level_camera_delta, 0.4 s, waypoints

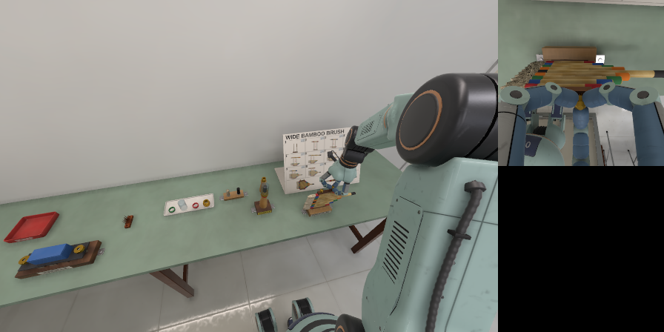R 347 550 429, -1 100 1, 96 1 -29, 7, tips 0 -12 131, 9 5 131, -10 5 131. Base. Camera 698, 0 70 72, 100 0 0

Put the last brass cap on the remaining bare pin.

R500507500500500500493t500510493i484493487m515492488 B500500500
